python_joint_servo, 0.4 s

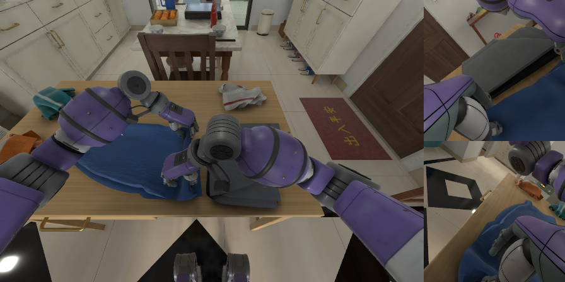R joints 73 22 -64 123 56 -78 -8, 334 83 799, 0 0 -100, 0 100 0, 34, tips 15 23 124, 21 72 125, 4 72 125, -12 72 121. L joints 76 36 -44 96 83 -80 -49, 497 91 800, 0 0 -100, 0 100 0, 1, tips 15 -41 123, 21 -58 126, 4 -57 125, -13 -52 122. Torso joints 347. Base. Head 0 54. Camera 182 0 1216, 58 0 -81, 0 -100 0
right.servo_j([1.270, 0.380, -1.111, 2.146, 0.980, -1.362, -0.136])
right.gripper.move(0.034)
right.move_thumb(0.015, 0.023, 0.124)
right.move_index(0.021, 0.072, 0.125)
right.move_middle(0.004, 0.072, 0.125)
right.move_ring(-0.012, 0.072, 0.121)
left.servo_j([1.335, 0.629, -0.774, 1.670, 1.444, -1.401, -0.848])
left.gripper.move(0.001)
left.move_thumb(0.015, -0.041, 0.123)
left.move_index(0.021, -0.058, 0.126)
left.move_middle(0.004, -0.057, 0.125)
left.move_ring(-0.013, -0.052, 0.122)
torso.move(0.347)
base.move(0.000, 0.000, 0.000)
head.move(0.000, 0.951)

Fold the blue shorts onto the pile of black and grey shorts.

right.servo_j([1.272, 0.384, -1.107, 2.151, 0.985, -1.365, -0.134])
right.gripper.move(0.050)
right.move_thumb(0.015, 0.015, 0.124)
right.move_index(0.021, 0.079, 0.125)
right.move_middle(0.004, 0.079, 0.125)
right.move_ring(-0.013, 0.079, 0.121)
left.gripper.move(0.000)
left.move_thumb(0.021, -0.080, 0.100)
left.move_index(0.019, -0.032, 0.113)
left.move_middle(0.005, -0.044, 0.119)
left.move_ring(-0.013, -0.051, 0.121)
